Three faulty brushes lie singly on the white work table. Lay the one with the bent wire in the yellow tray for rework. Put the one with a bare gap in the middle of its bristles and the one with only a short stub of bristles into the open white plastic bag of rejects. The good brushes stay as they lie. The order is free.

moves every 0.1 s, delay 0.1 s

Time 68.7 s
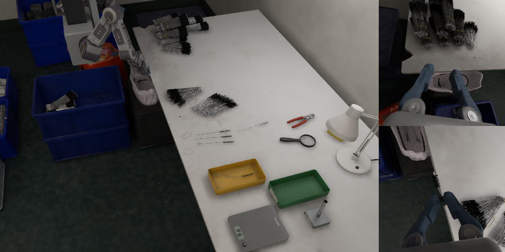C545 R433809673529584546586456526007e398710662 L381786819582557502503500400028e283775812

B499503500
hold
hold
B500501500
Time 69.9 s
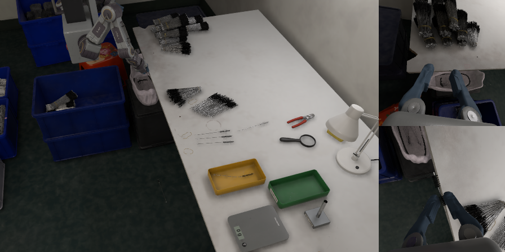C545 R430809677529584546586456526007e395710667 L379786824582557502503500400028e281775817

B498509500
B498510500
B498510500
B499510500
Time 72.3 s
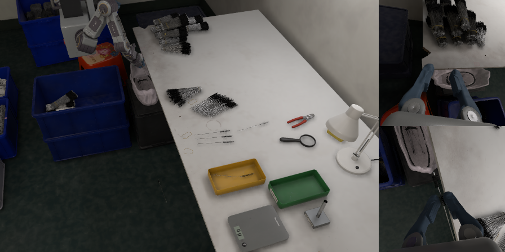C545 R423809691529584546586456526007e388710681 L372786838582557502503500400028e274775831

hold
hold
hold
hold
R500504500e500504500 L500504500e500504500
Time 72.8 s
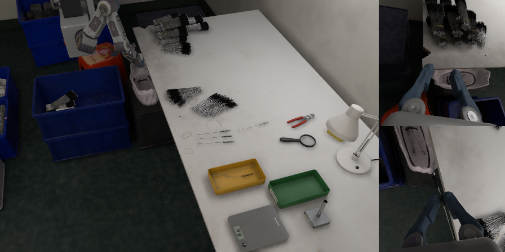C545 R423809691529584546586456526007e388710681 L372786838582558502503500400028e274775831

R500511500e500511500 L500511500e500511500
R500519500e500519500 L500519500e500519500
R500526500e502525499 L500526500e499524499
R500531500e505529498 L500532500e498527498
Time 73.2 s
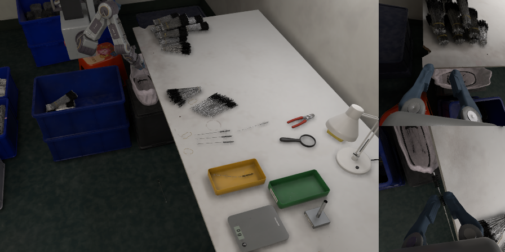C545 R423815691529584546586456526007e389715681 L372792838582557502503500400028e274780831

R500530500e504528499 L500530500e499527498
R500527500e502526500 L500527500e500526499
R500524500e500525500 L500524500e500525500
R500524500e500524500 L500524500e500524500
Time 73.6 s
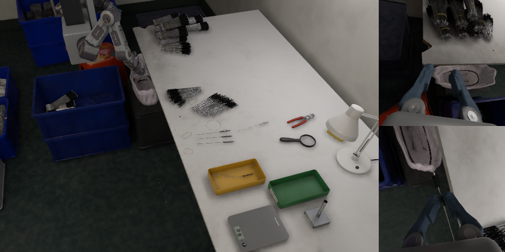C545 R423825691529584546586456526007e390725680 L372802838582557502503500400028e273790830

R500524500e500524500 L500524500e500524500
R500523500e499524500 L500523500e500524500
R500523500e499524500 L500523500e500524501
R500524500e499524500 L500524500e500524501
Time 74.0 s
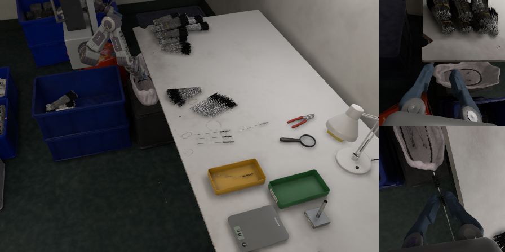C545 R423834691529584546586456526007e390734680 L372810838582557502503500400028e273798830

R500524500e499525500 L500524500e500525500
R500522500e497523501 L500522500e501524501
R500515500e494518502 L500515500e502520503
R500508500 L500508500
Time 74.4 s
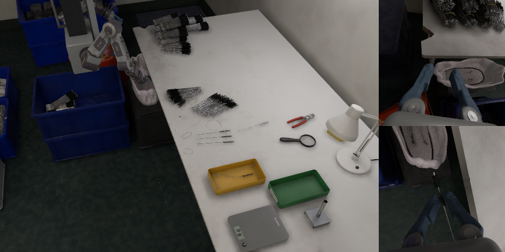C545 R423842691529584546586456526007e389742681 L372818838582557502503500400028e274807830

hold
hold
R500502502
R496506515500500499500
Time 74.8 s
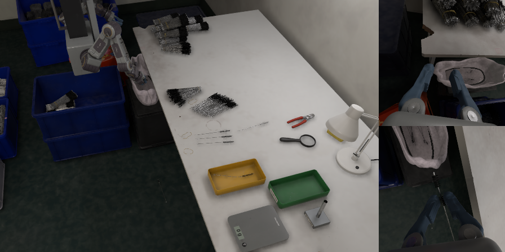C545 R423842691529584546586456526007e388743681 L372819838582557502503500400028e274808831

R492511530500501499500
R489517546500501498500
R488520555500502497500
R486521556e498514547
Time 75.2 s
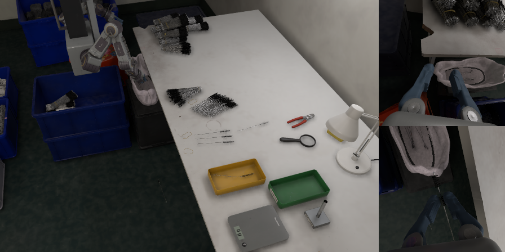C545 R420847705531583545585454525007e390746692 L372819838582557502503500400028e274808831

R486519553500501497500e495511537
R488517547500501497500e494508526
R490515543e495506519
R491513540501501498500e497507516
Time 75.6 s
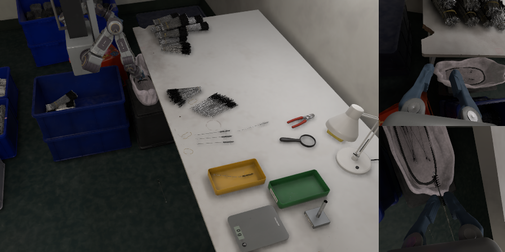C545 R416854723535583545584452524007e388749703 L372819838582557502503500400028e274808831

R491512538501501498500e498507515
R491512536500501498500e499509514
R491513535500501498500e501510514
R491512535500501498500e503512513
